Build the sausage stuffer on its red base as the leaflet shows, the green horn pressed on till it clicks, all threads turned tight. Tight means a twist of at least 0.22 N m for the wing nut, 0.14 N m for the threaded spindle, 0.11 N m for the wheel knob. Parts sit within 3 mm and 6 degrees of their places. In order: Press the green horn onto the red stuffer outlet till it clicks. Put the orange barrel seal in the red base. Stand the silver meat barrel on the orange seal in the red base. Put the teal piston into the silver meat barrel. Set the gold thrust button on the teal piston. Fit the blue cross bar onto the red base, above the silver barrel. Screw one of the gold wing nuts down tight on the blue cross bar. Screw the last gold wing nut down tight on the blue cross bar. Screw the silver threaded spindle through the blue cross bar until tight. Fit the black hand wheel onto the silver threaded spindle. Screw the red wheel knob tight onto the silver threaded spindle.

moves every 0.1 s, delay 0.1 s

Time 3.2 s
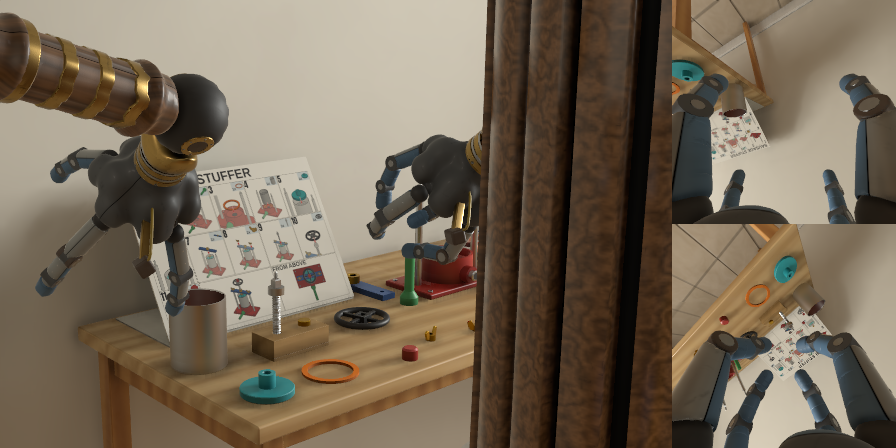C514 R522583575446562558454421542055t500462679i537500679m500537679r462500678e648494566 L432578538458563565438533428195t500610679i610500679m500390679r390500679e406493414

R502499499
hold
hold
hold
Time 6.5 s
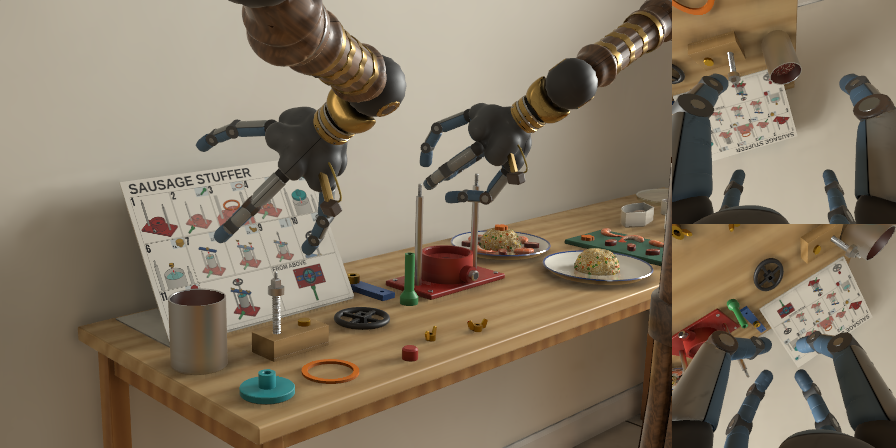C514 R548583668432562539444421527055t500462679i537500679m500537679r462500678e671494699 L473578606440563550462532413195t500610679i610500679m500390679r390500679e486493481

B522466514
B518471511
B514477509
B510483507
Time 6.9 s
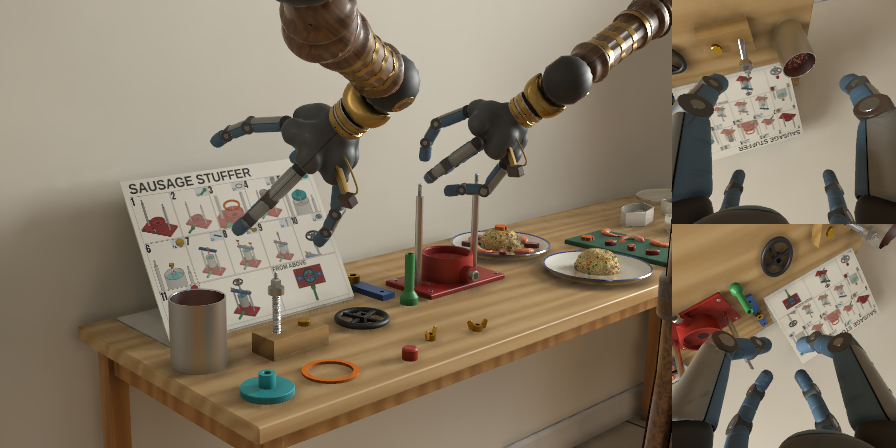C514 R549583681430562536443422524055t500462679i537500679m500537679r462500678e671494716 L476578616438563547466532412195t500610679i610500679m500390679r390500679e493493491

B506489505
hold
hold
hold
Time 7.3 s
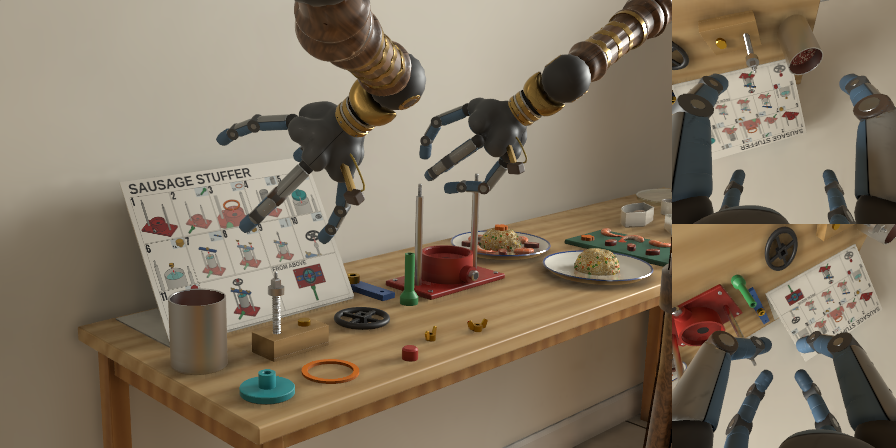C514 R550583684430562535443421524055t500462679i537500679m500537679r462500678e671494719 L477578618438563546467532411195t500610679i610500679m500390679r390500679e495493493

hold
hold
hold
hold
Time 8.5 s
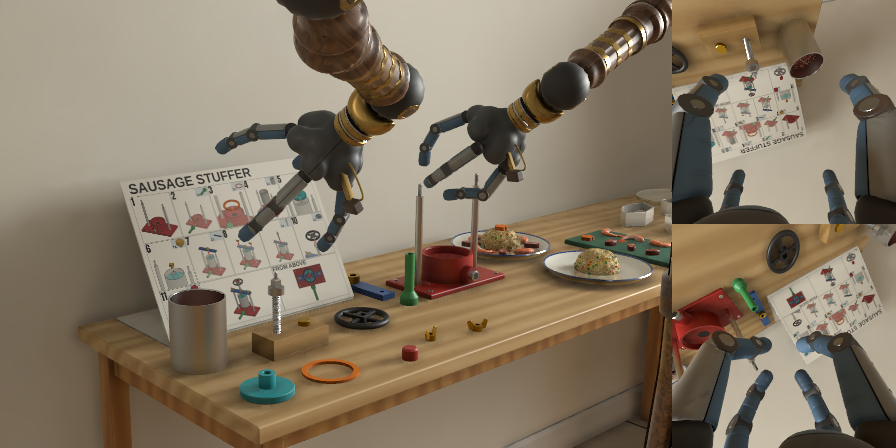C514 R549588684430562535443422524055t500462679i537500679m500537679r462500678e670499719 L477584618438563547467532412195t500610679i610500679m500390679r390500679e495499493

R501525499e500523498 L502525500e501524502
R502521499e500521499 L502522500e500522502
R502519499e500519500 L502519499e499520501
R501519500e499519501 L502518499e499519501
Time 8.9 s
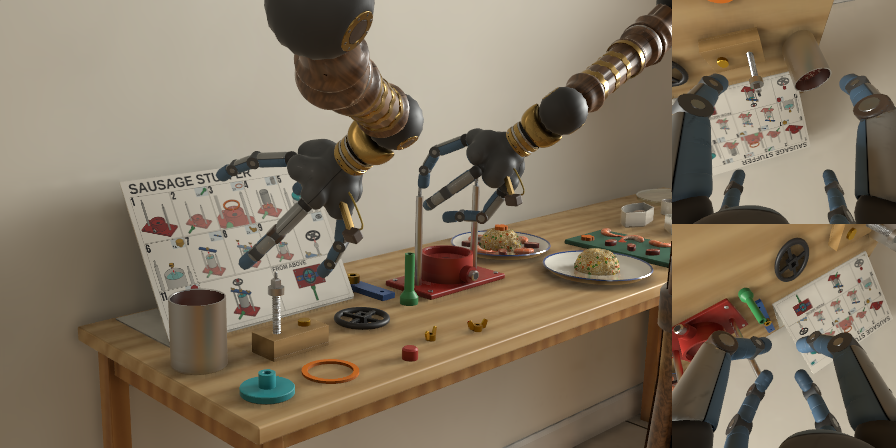C514 R549599683430562535443421523055t500462679i537500679m500537679r462500678e670509718 L477594618438563547467533412195t500610679i610500679m500390679r390500679e496508493

R501519500e499519501 L501518500e499520501
R501519500e499520501 L501519500e499521501
R501520500e500521500 L501520500e499521501
R501519499e500520500 L501519500e499521501
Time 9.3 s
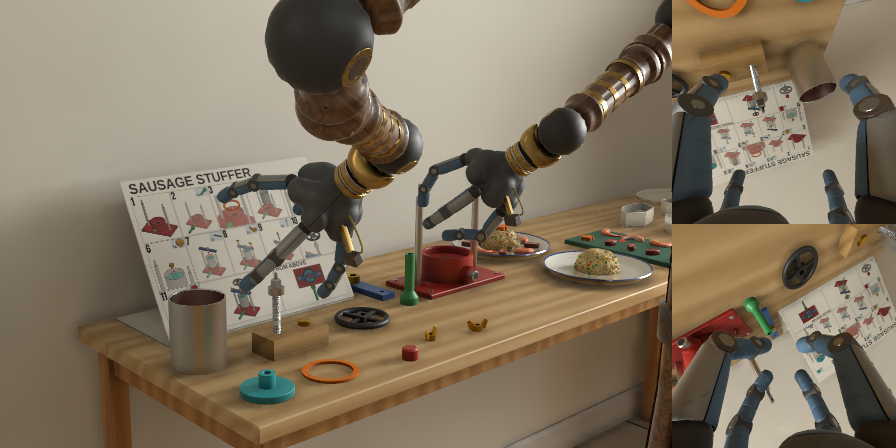C514 R549608684430562535443422523055t500462679i537500679m500537679r462500678e670518718 L477603618438563547467533412195t500610679i610500679m500390679r390500679e496517493

R502518499e499519501 L501517500e499520501
R502514500e499517502 L502514500e498518500
R501508500e499511502 L501508499e498512500
hold
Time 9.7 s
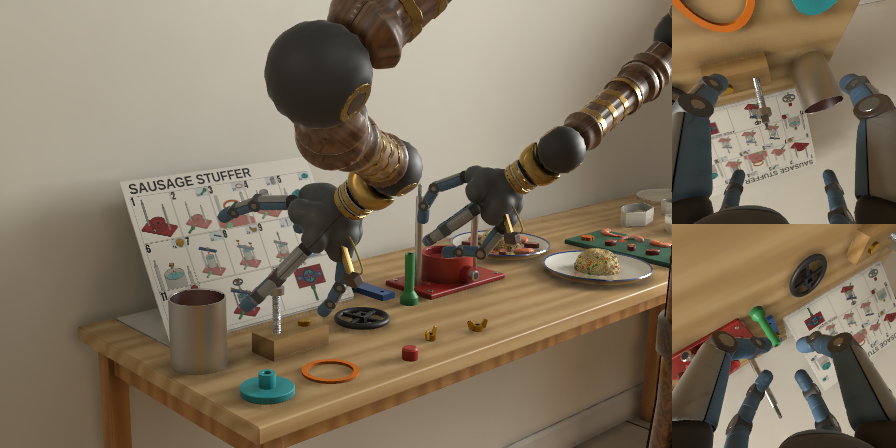C514 R549614683430562535443422524055t500462679i537500679m500537679r462500678e670525719 L477609618438563547467533412195t500610679i610500679m500390679r390500679e495525493

hold
hold
hold
hold
R497506498509502493500 L501499500
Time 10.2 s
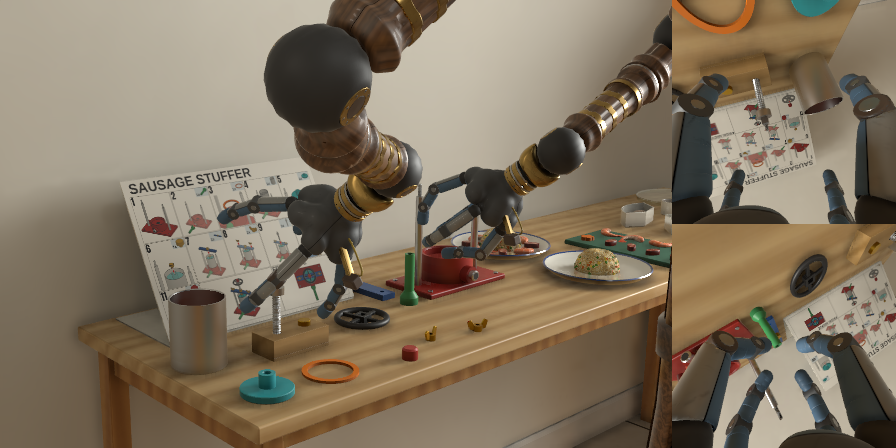C514 R549614683430562535443421523055t500462679i537500679m500537679r462500678e670525719 L477609618438563547467533412195t500610679i610500679m500390679r390500679e495525493

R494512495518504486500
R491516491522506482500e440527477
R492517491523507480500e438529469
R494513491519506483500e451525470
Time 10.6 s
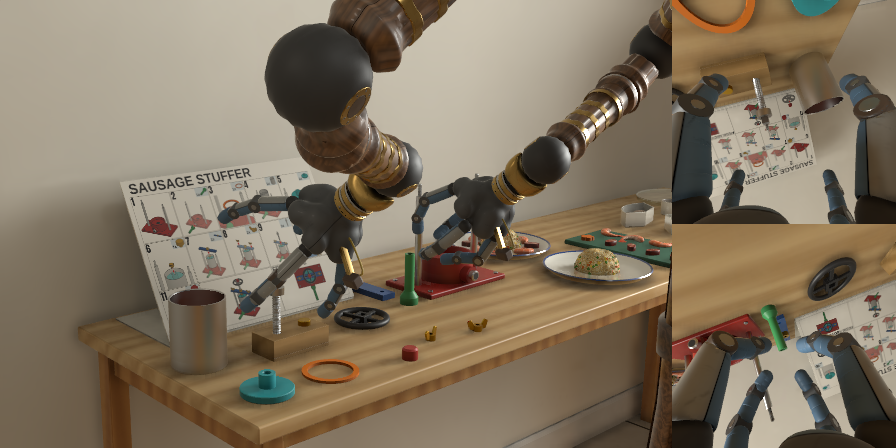C514 R546620683446563555428431508055t500462679i537500679m500537679r462500678e648535711 L477609618438563546467532411195t500610679i610500679m500390679r390500679e495525493

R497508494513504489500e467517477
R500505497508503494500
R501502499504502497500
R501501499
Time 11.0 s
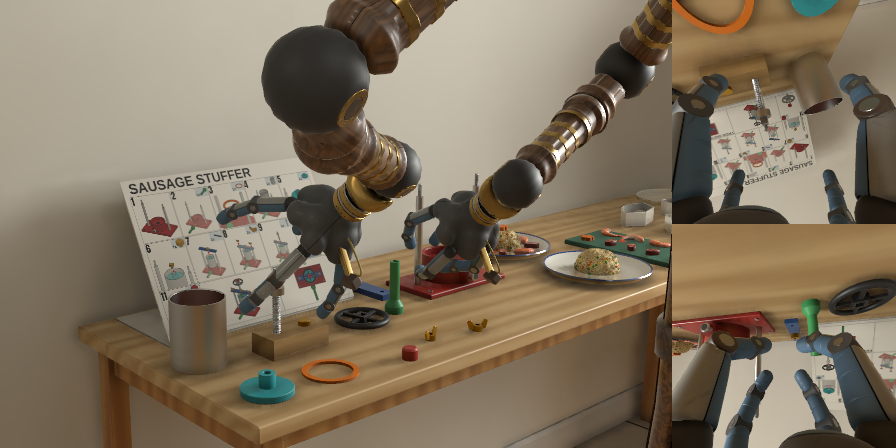C514 R545623681459560568418442501055t500462679i537500679m500537679r462500678e638540704 L477609618438563547467533412195t500610679i610500679m500390679r390500679e495525493

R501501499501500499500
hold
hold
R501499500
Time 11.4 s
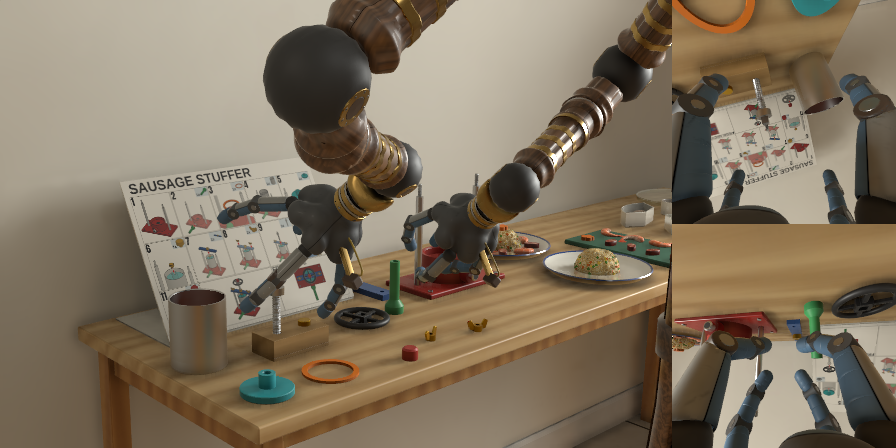C514 R545623681460560569417444501055t500462679i537500679m500537679r462500678e637540703 L477609618438563547467533412195t500610679i610500679m500390679r390500679e495525493

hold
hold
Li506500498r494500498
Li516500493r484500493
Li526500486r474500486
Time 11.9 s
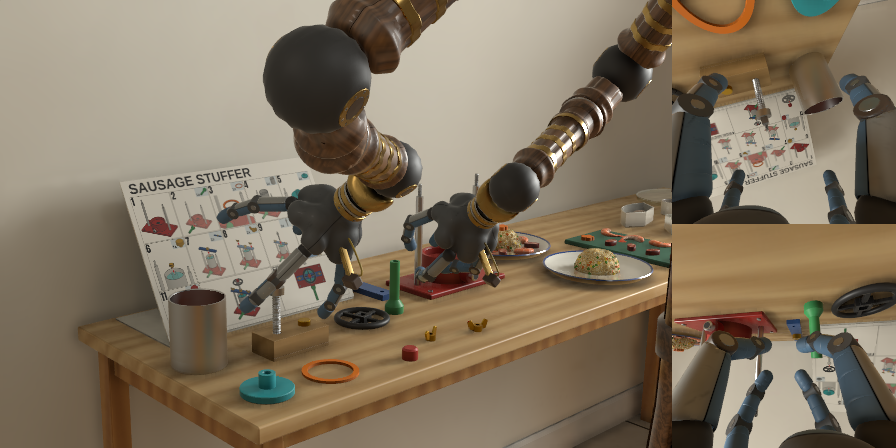C514 R545623681460560569418443501055t500462679i537500679m500537679r462500678e637540703 L477609618438563547467533412195t500610679i616500677m500390679r384500677e495525493

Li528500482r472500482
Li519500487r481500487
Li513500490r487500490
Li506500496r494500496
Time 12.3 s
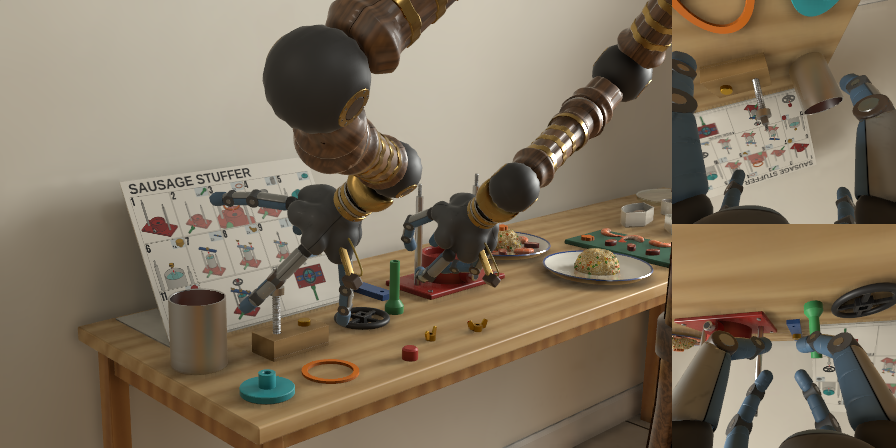C514 R545623681460560569418443501055t500462679i537500679m500537679r462500678e637540703 L477609618438563547467533412195t500610679i643500660m500390679r357500660e495525493

hold
R501498500500499500500 Lt500497500m500503500
R498489496499494500500 Lt500492500m500509500
R496481491499489499500 Lt500488500i501500499m500512500
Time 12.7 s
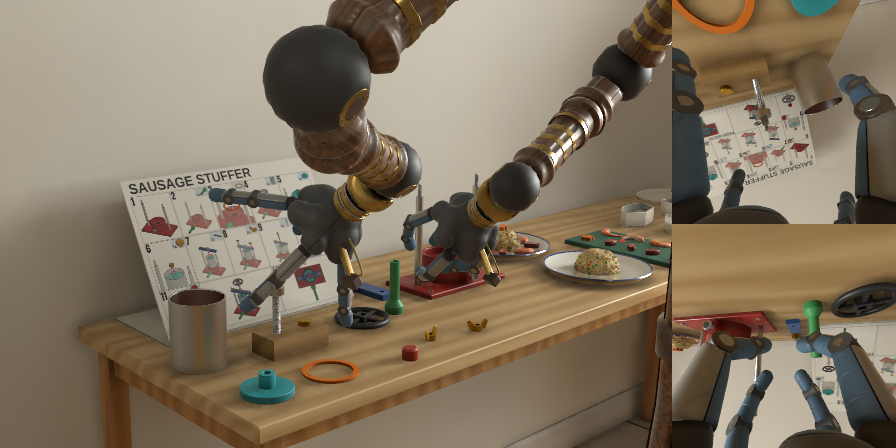C514 R544621680457560567418443498055t500462679i537500679m500537679r462500678e638538705 L477609618438563547467533412192t500606679i644500659m500394679r354500658e495525493

R494488486500484499500 Lt500489500m500511500
R492501483500480500500 Lt500492500m500511500
R491516487500483501500e491487508 Lt500495500m500511500
R491526494500488501500 Lt500495500m500511500
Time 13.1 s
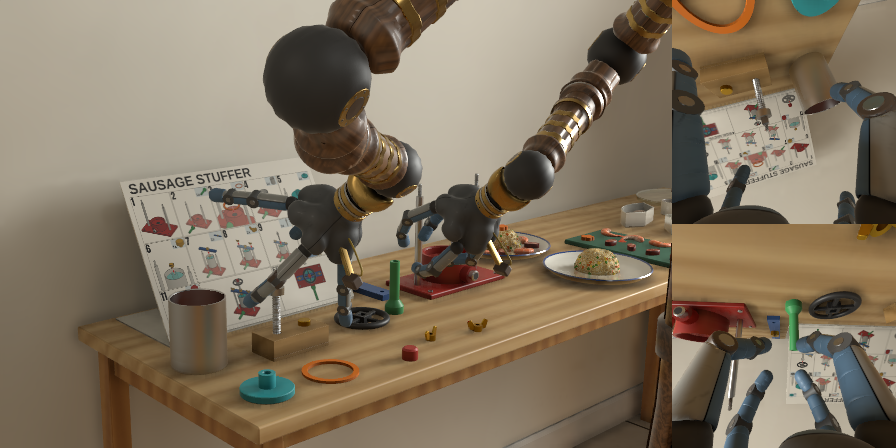C514 R540621674442560555420444477055t500462679i537500679m500537679r462500678e635532710 L477609618438563547467533412165t500594679i644500659m500409679r354500658e495525493

R489526501500493501500 Lt500494500m500511500
R489522507 Lt500493500m500511500
R489519510 Lt500492500m500511500
R489516510 Lt500492500m500511500
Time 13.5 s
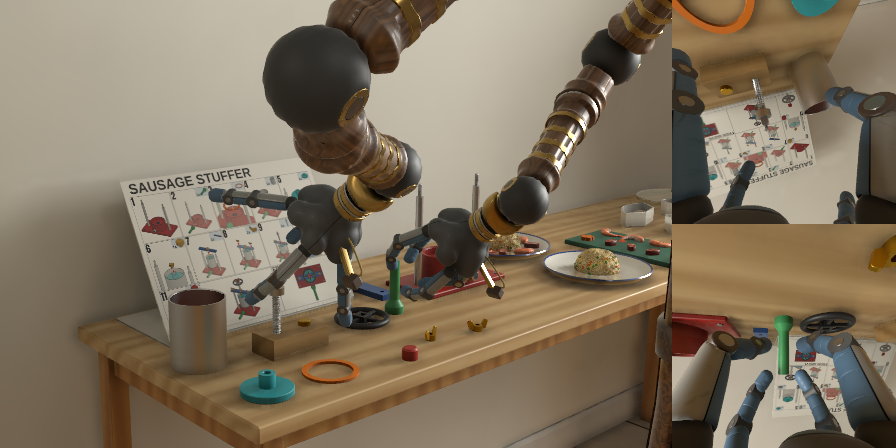C514 R535632676438560551422443473055t500462679i537500679m500537679r462500678e633534708 L477609618438563547467533412144t500586679i644500659m500422679r354500658e495525493

R490514509e492501496 Lt500492500m500512500
R492512507 Lt500492500m500512500
R495507505 Lt500492500m500512500
R498503502 Lt500492500m500512500
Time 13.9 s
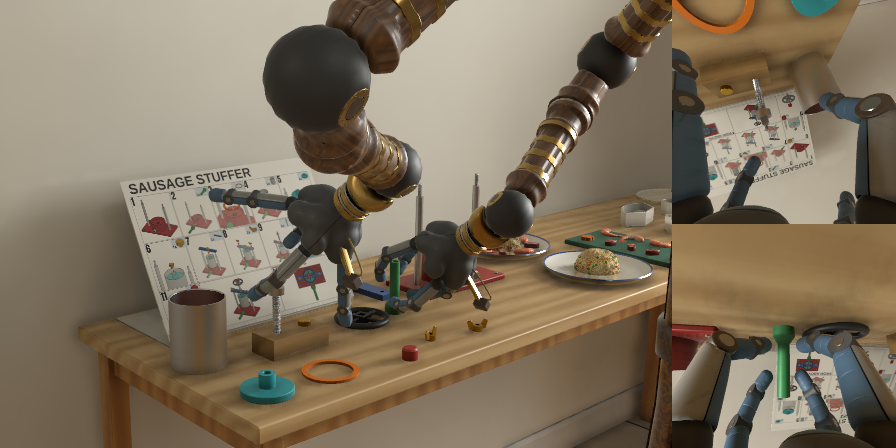C514 R531637679439560551422443473055t500462679i537500679m500537679r462500678e630535706 L477609618438563547467533412120t500575679i644500659m500436679r354500658e495525493

R500501501 L502499500t500492500m500512500
Lt500489500m500512500
R501500500 Lt500488499m500513498
Lt500488499m500513493
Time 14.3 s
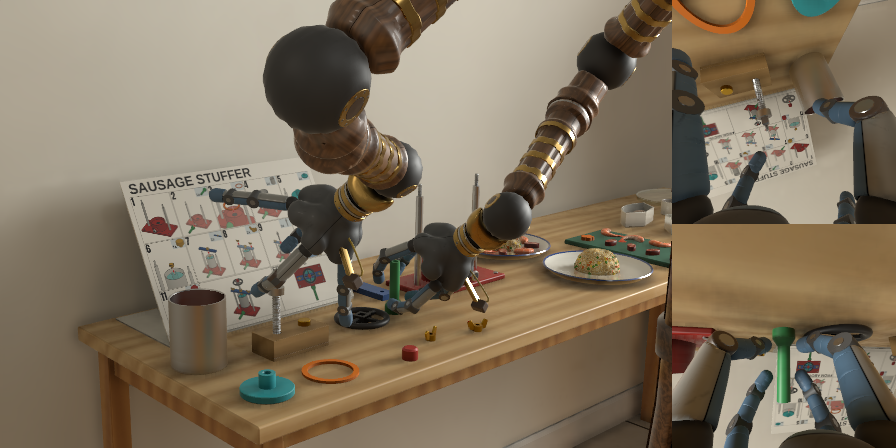C514 R530638680438560551422443473055t500462679i537500679m500537679r462500678e630535706 L477609618438563547467533412093t500563679i644500659m500450679r354500658e495525493

Lt500488500m500512490
Lt500489500m500511487
Lt500489499m500512490
Lt500488492m500511494
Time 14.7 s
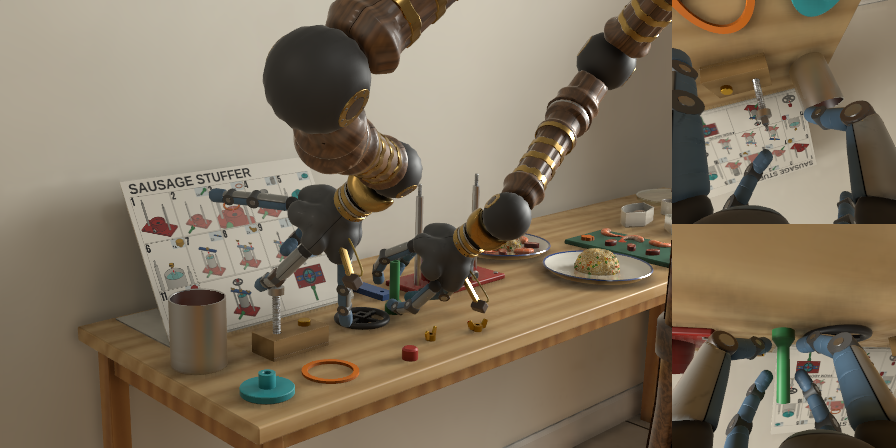C514 R530638679438560551422443473055t500462679i537500679m500537679r462500678e630535706 L477609618438563547467533412063t500549678i644500659m500466665r354500658e495525493

Lt500489490m500510498
Lt500490488
Lt500488491m500506500
Lt500490494m500506499
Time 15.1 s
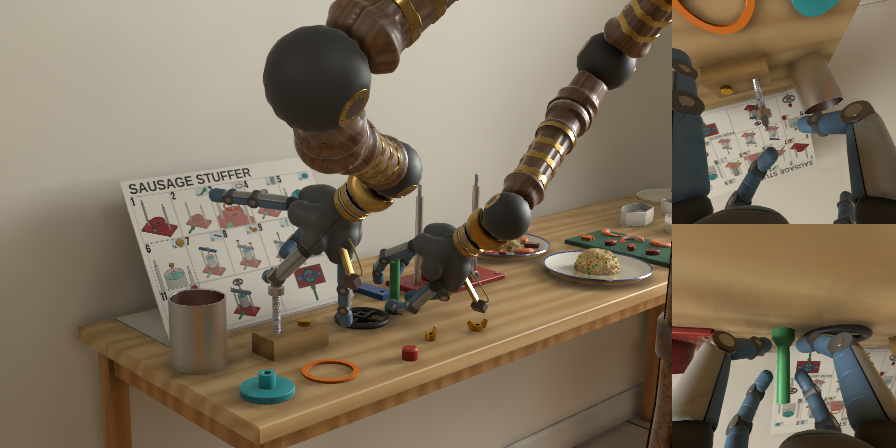C514 R530638679438560551422443473055t500462679i537500679m500537679r462500678e630535706 L477609618438563547467533412039t500534665i644500659m500475663r354500658e495525493

Lt500492497
Lt500495499
Lt500496500m500501500
Lt500496500
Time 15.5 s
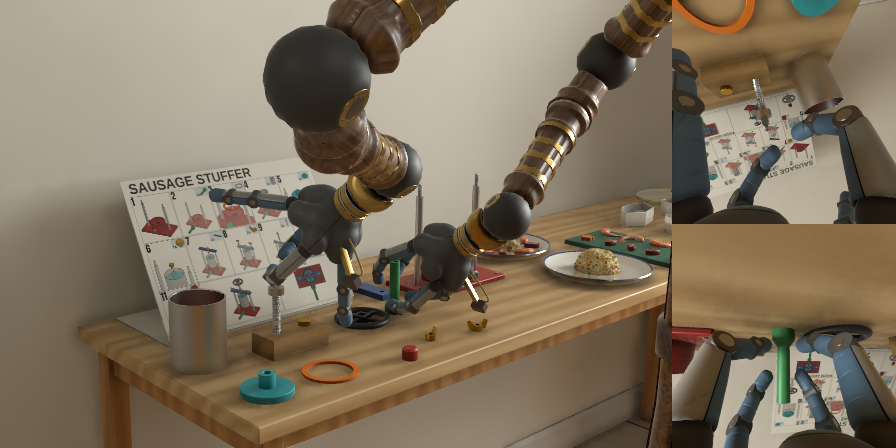C514 R530638679438560551422443473055t500462679i537500679m500537679r462500678e630535706 L477609618438563547467533412025t500525663i644500659m500480662r354500658e495525493

Rt500505500i495500500m500495500r504500501 Lt500495500
R501499501 Lt500499499m500503499
Rt500505500i494500500m500494500r505500500 Lt500495496i499500501m500510494r503500503
R501499501t500505500i494500500m500494500r506500500 Lt500499500i502500498m500501500r500500499
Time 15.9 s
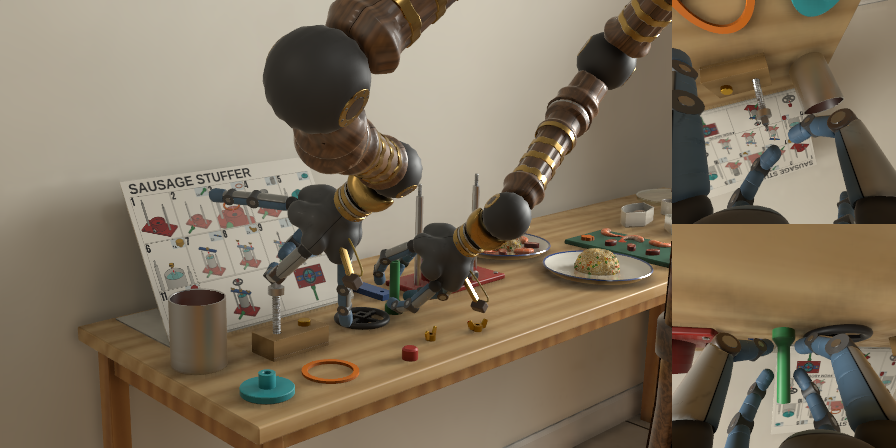C514 R530638680438560551422443473046t500467679i533500679m500533679r466500679e630535706 L477609618438563547467533412019t500521661i644500660m500483661r355500658e495525493

Rt500505500i494500500m500494500r506500500 Lt500495498i499500500m500505496r502500502
Rt500505500i494500500m500494500r506500500 Lt500500502i503500497m500495503r498500498
Rt500505500i494500500m500494500r506500500 Li504500496
Rt500505500i494500500m500494500r506500500 Lt500502502i503500497
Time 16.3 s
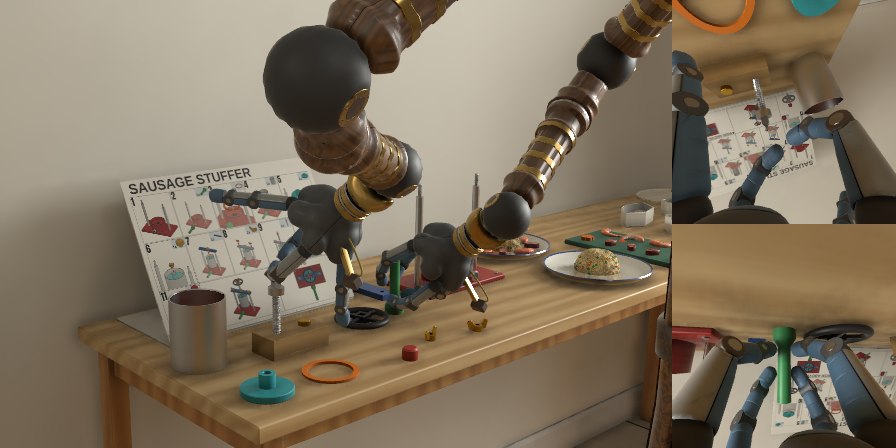C514 R530638680438560551422443473033t500473679i526500679m500526679r472500679e630535706 L477609618438563547467533412016t500519662i642500661m500483661r356500659e495525493

Rt500505500i494500500m500494500r506500500 Li503500497r497500498
Rt500505500i494500499m500494499r506500499
Rt500505500i494500499m500494499r506500499 Li503500497r498500498
Rt500500499i498500499m500496499r506500499
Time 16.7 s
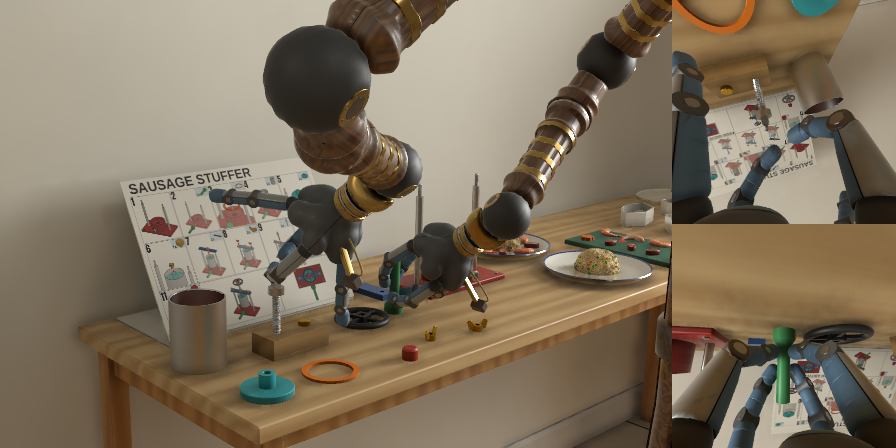C514 R530638680438560551422443473023t500478680i521500680m500521679r478500679e630535706 L477609618438563547467533412019t500520662i640500663m500481662r354500657e495525493

Rt500502498i496500498m500496498r503500498 Li503500497
Rt500506497i492499496m500492496r507500496 Li503500497
Ri491499495m500492495
hold
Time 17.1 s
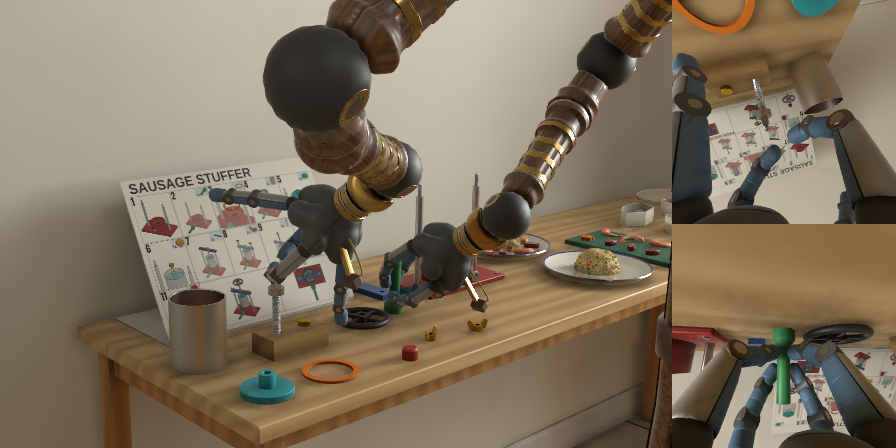C514 R530638680438560551422444473021t500479679i520501679m500519679r480500678e630535706 L477609618438563547467533412019t500520662i637500665m500481662r354500658e495525493

Ri492499496
Rm500493497 Li506500495
hold
hold
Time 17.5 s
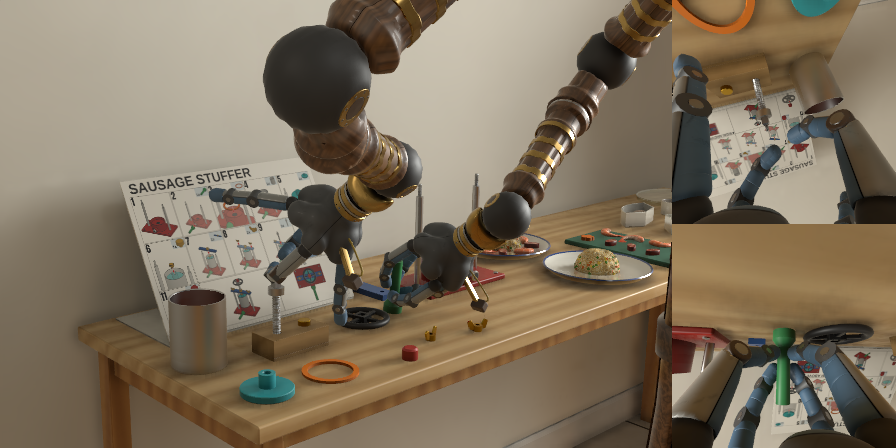C514 R530638680439560551422444473021t500479679i520501679m500519678r480500678e630535706 L477609618438563547467533412019t500520662i638500664m500481662r354500658e495525493

R501490500t500506497i490498495m500491496r507501497 Li505500496
R501480500t500508496i488498494m500489495r509501496 Li505500496
R501476500m499490495r509501496e499488510 Li505500496
R501478500 Li504500496
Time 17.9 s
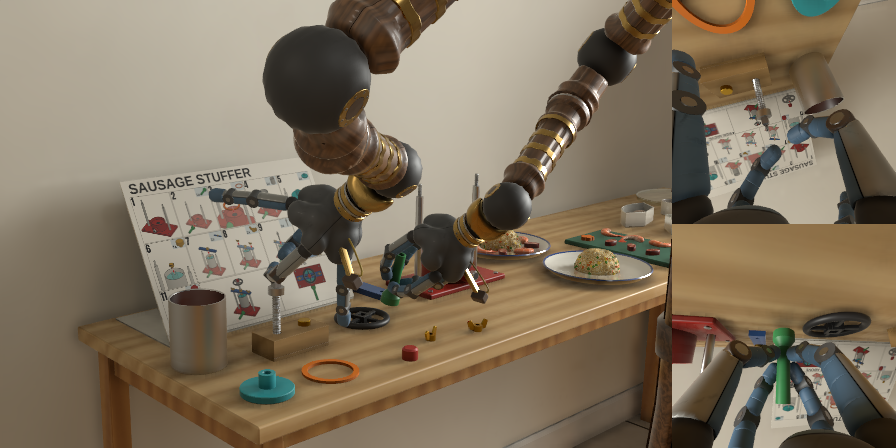C514 R530631680438560551422443473018t500480679i518500678m501517678r482499678e631531709 L477609618438563547467533412019t500520662i643500660m500481662r354500658e495525493

R501486500 Li503500497
Rr508502496
Rt500508496
hold
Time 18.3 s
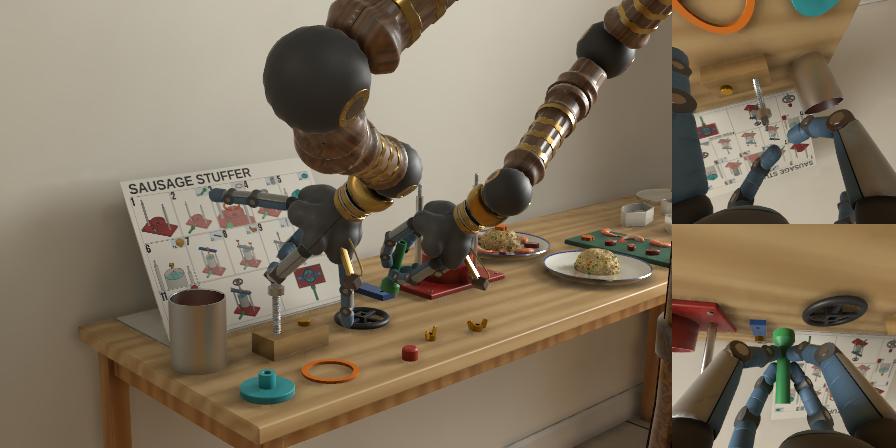C514 R530628680439560551422444473018t500480679i518500678m501517678r482499678e631530710 L477609618438563547467533412019t500520662i646500658m500481662r354500658e495525493

B500499500
B496492500
Rm498493496 B489478499
B482465499
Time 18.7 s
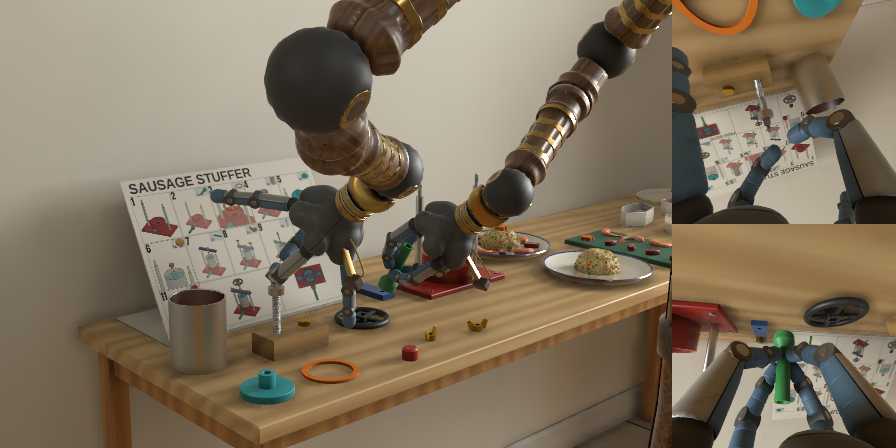C514 R533628681439560551422444473015t500482678i517500678m501516677r482500677e636530711 L480610619438563547467533412019t500520662i646500658m500481662r354500658e499525494

Rr507500496 B478457499
B477457499
B481464499
B488478500
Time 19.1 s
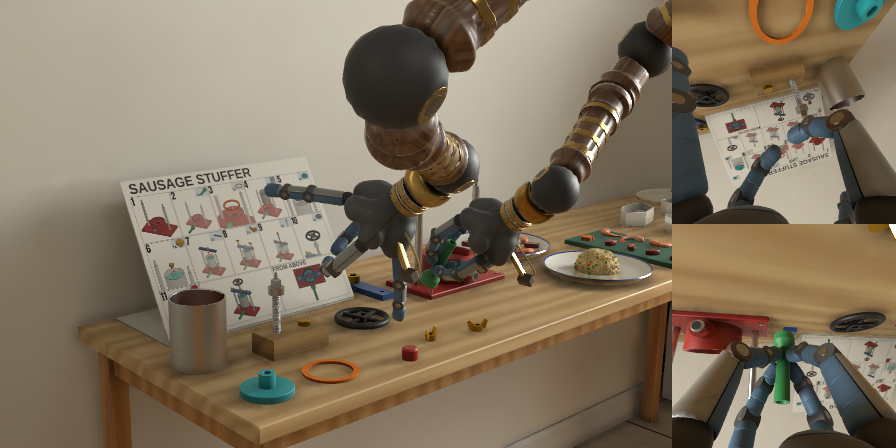C514 R556627686438560551422443473015t500482678i517500678m501516677r482500677e656530716 L503608625438563547466532412019t500520662i646500658m500481662r354500658e519525499

hold
hold
Rm497494497
hold
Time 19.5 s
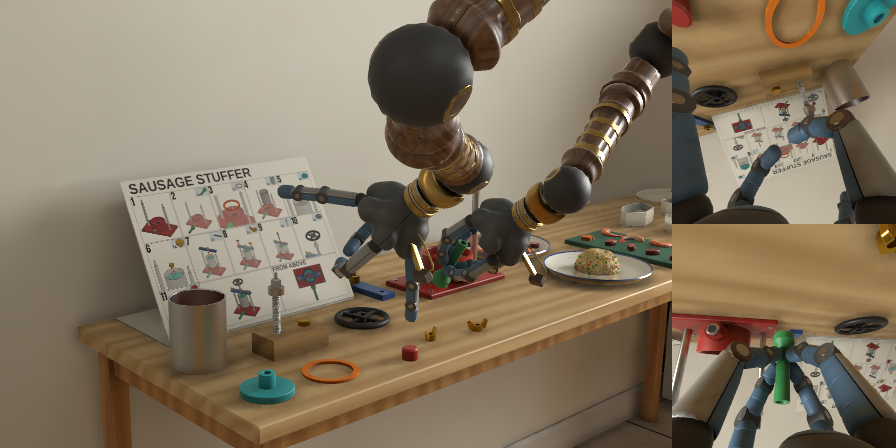C514 R555628686439560551422444473015t500482678i517500678m501516677r482500677e657530716 L502610624438563547467533412019t500520662i646500658m500481662r354500658e521525499

hold
hold
hold
hold
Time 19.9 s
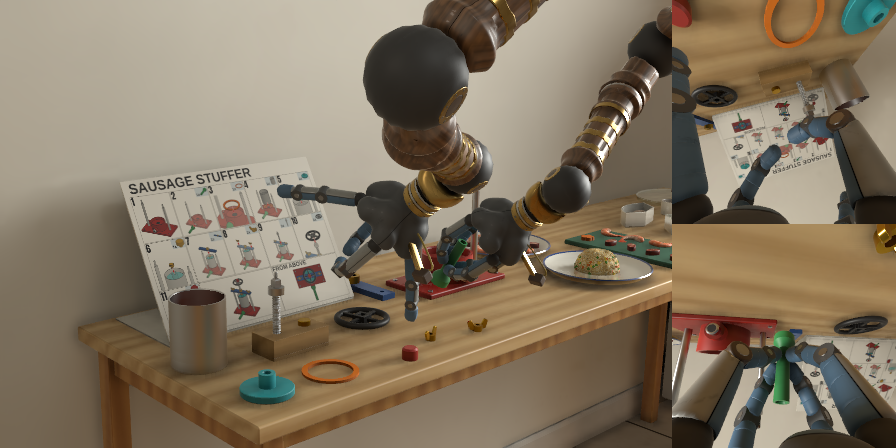C514 R557628686439560551422443473015t500482678i517500678m500516677r482499677e658530716 L504609625438563547466532412019t500520662i646500658m500481662r354500658e521525499

hold
hold
R503500501504497497500
R507501502508492493500
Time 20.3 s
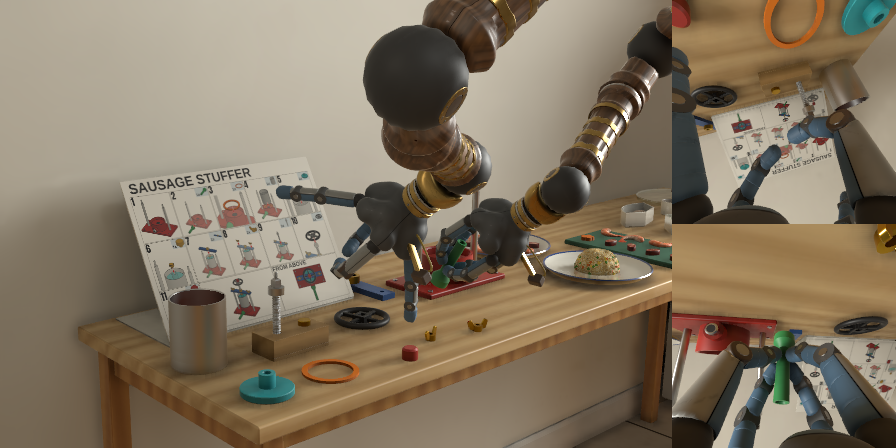C514 R556628686439560552422446470015t500482678i517500678m500516677r482499677e657529716 L503609624438563547466533412019t500520662i646500658m500481662r354500658e521525499

R509502503512488488500
R510503503516484485500
R510503504519482483500e484485503
R511503505520481481500e494493502
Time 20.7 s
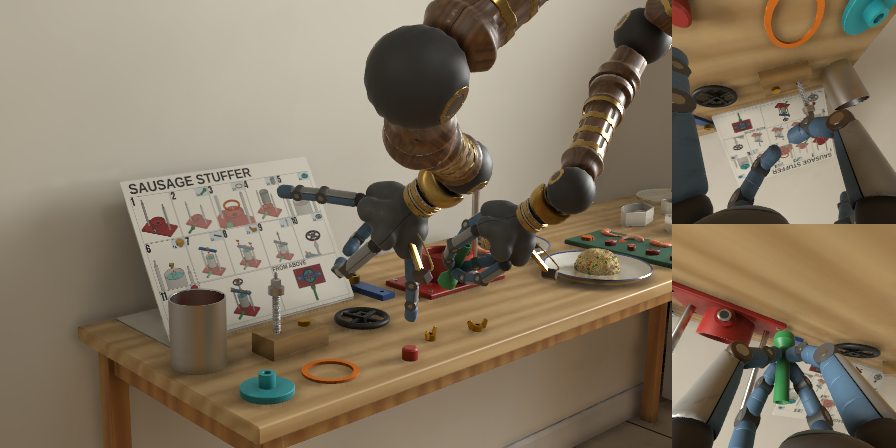C514 R560630688440561552423473442015t500482678i517500678m500516677r482499677e650522719 L503609625438563547466533412019t500520662i646500658m500481662r354500658e521525499

R512504505519481481500e504499503
R512504505519481481500e511504502
R512504504519480481500e506501502
R512504504519480481500e504499502
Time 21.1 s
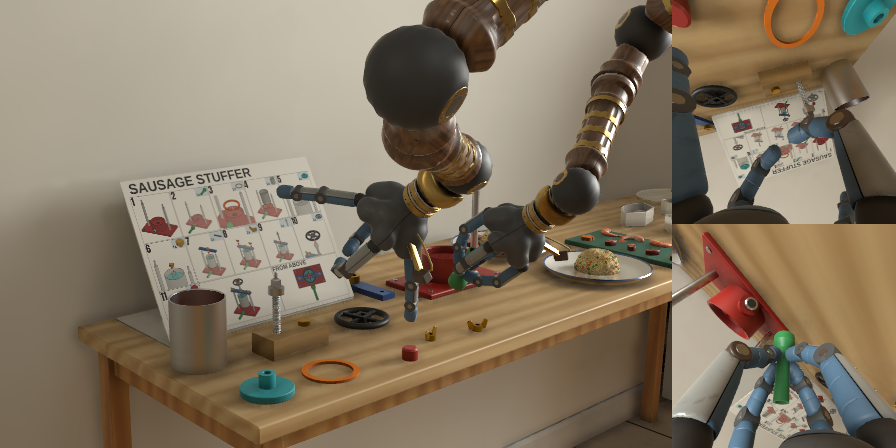C514 R565632690443564552442514420015t500482678i517500678m500516677r482499677e652522720 L503609625438563547466533412019t500520662i646500658m500481662r354500658e521525499

R511504504518480481500e508502502
R511504504518480481500e509503502
R512504504518480482500e504500502
R512504505518480482500t500507496m498495498r507502497e506500502
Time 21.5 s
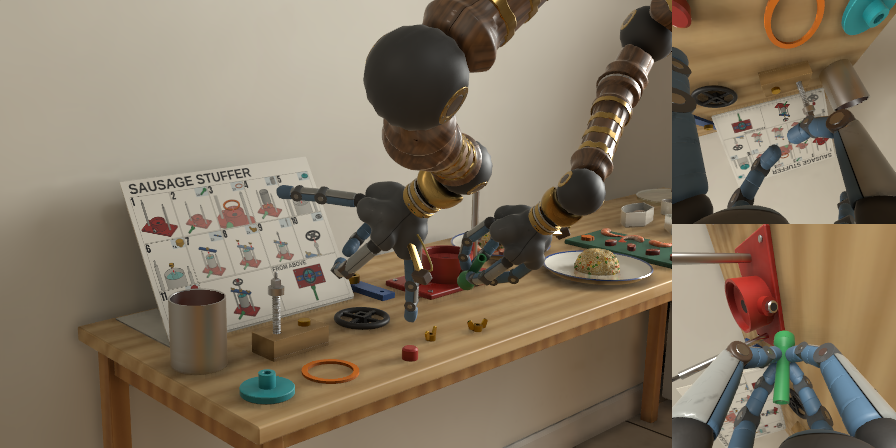C514 R570634692446565553478549416015t500482678i517500678m500516677r482499677e655523721 L503609624438563547466533412019t500520662i646500658m500481662r354500658e521525499

R512504505518479481500e510503502
R512504504518479481500e505500502
R512504504517479481500i491498495m498493497r508501496e504499502
R512504505517479481500e508501502
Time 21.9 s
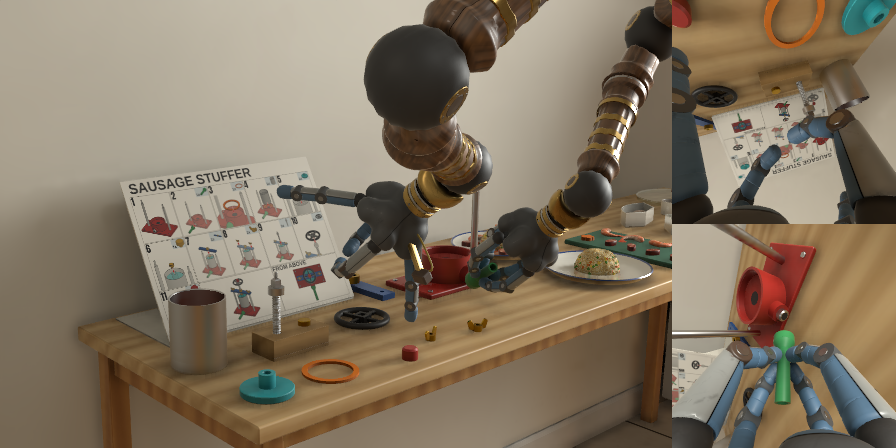C514 R575636694448567553521570432015t500482677i517500678m500517678r482500677e658523722 L503609624438563547466533412019t500520662i646500658m500481662r354500658e521525499

R512504505517479481500e509502502
R511504504517479481500e504499502
R512504504516479480500e505500502
R512504505516478480500e510502502
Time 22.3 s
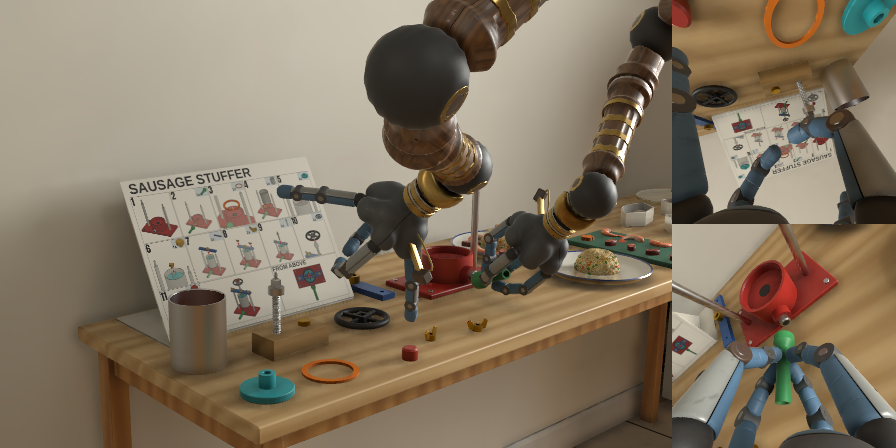C514 R580638696451569554560571464015t500482677i517500678m500517678r482500677e661523722 L503609624438563547466533412019t500520662i646500658m500481662r354500658e521525499

R512504505516478481500e506500502
R511504504515479482500e504499501
R508503503511484486500e507502501
R506501502507489491500e509504500
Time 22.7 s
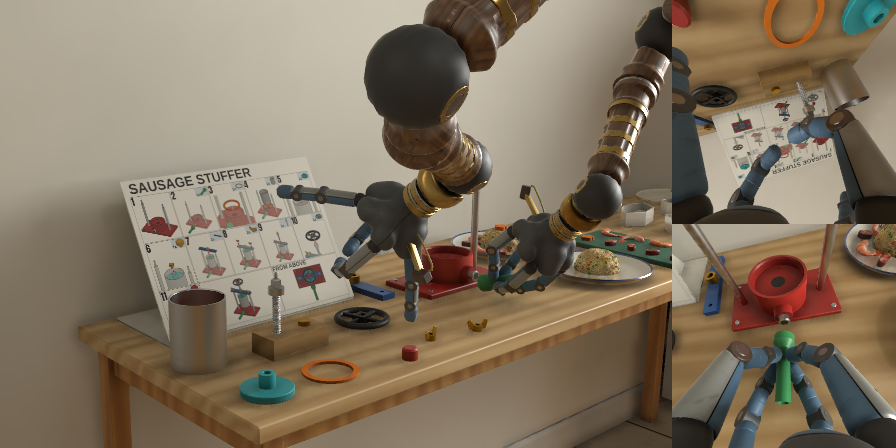C514 R584640697454570554583555499015t500482677i517500678m500517678r482500677e664523723 L503609625438563547466533412019t500520662i646500658m500481662r354500658e521525499

R504500501504494495500e504502500
R503500500502497497500e498499500
hold
R501499500501499500500
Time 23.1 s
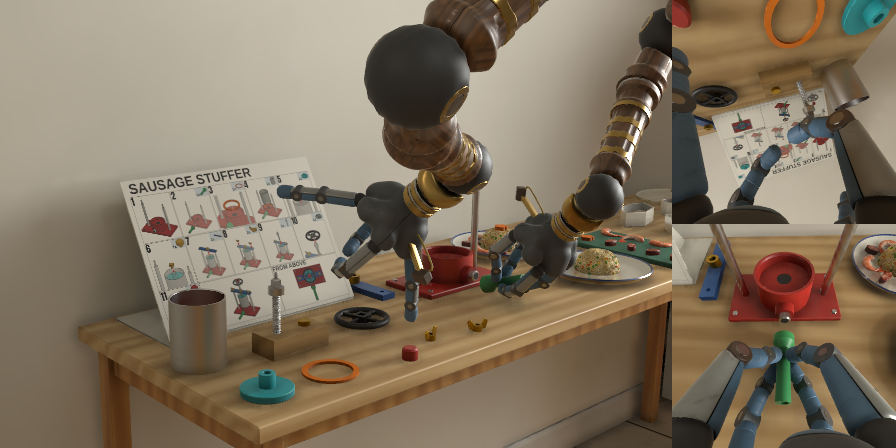C514 R585641698454571554586550507015t500482677i517500678m500517678r482500677e664524723 L503609624438563547466533412019t500520662i646500658m500481662r354500658e521525499

hold
hold
Ri491499495m497493496r508499496
hold
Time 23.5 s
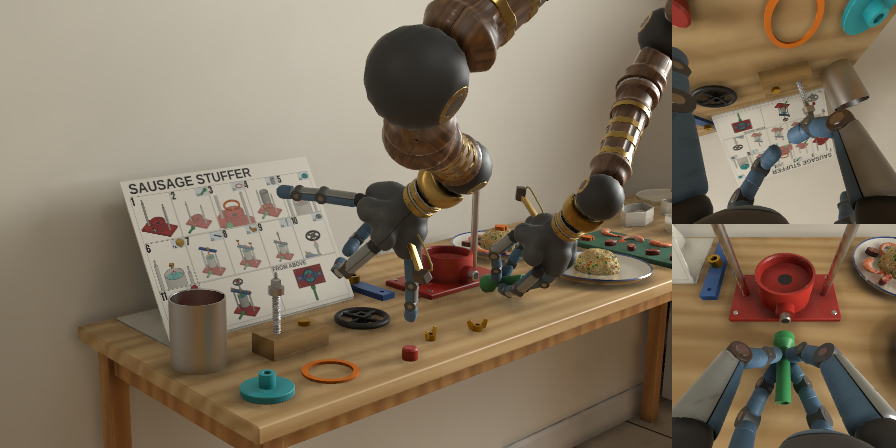C514 R585640698454570554586550508015t500482677i517500678m500517678r482500677e664523723 L503609624438563547466533412019t500520662i646500658m500481662r354500658e521525499

R502500500
hold
hold
hold
R499501504506499506500e507513493
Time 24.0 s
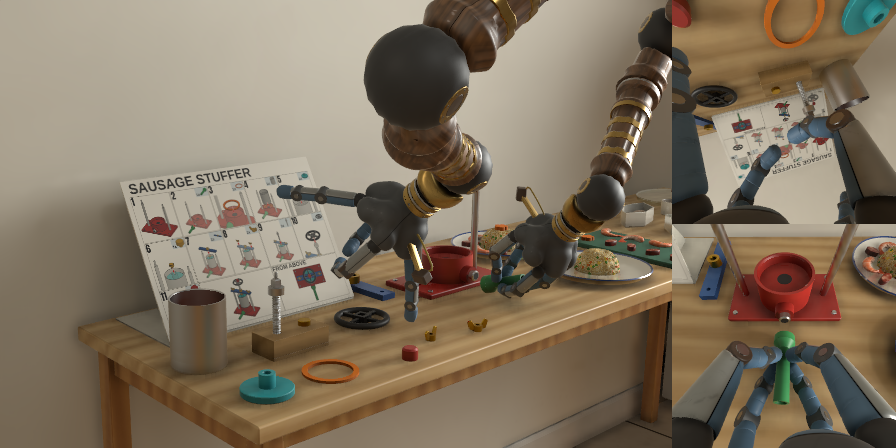C514 R585641698454570554586550508015t500482677i517500677m499516677r482499677e664524723 L503609624438563547466533412019t500520662i646500658m500481662r354500658e521525499

R497503507513498511500e526532483
R498504507514497512500m498494497r508501496e539541477
R499502506512498511500e538536476
R500501503508498508500e525524482
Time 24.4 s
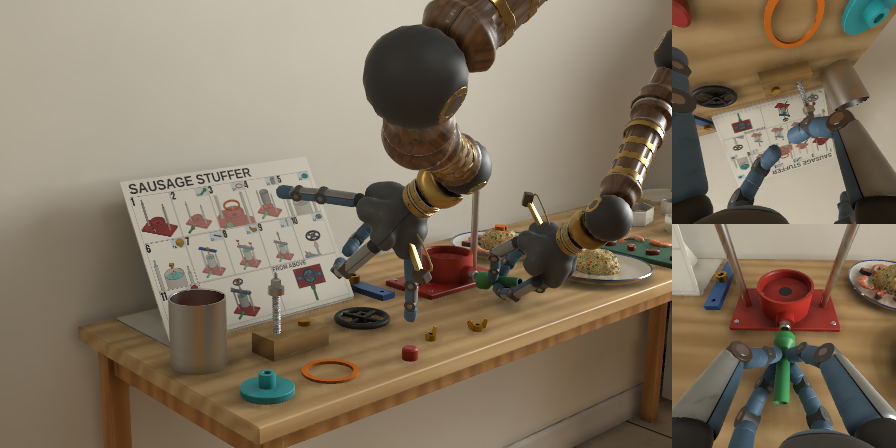C514 R583641701444554563578559519015t500482677i517500677m499517677r482500677e678538715 L503609625438563547466533412019t500520662i646500658m500481662r354500658e521525499

R501500501505499505500
R501500501e505506495
R500500500501500502500e504504497
Re502502499
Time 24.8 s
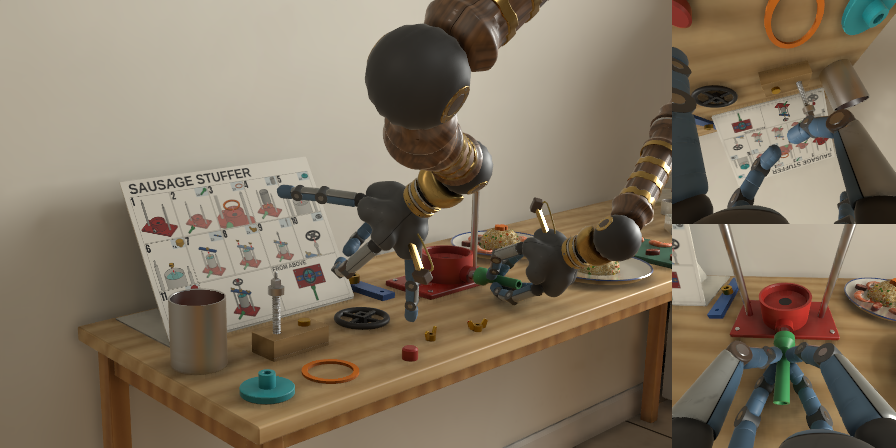C514 R583641702440546565574563524015t500482677i517500677m499517677r482500677e681542712 L503609624438563547466533412019t500520662i646500658m500481662r354500658e521525499

hold
hold
hold
R498503503
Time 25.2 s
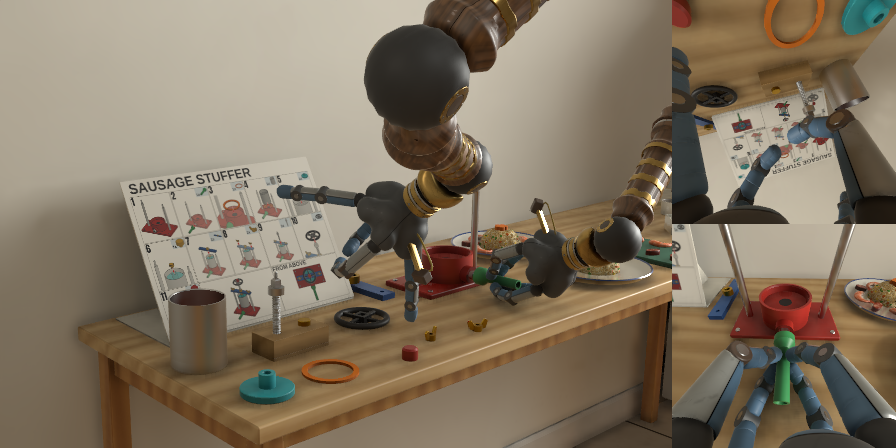C514 R583641702440546566574563524015t500482677i517500677m499517677r482500677e681542711 L503609624438563547466533412019t500520662i646500658m500481662r354500658e521525499

R495505506
R494505507m499494497r508502496
R495503506
R498501504
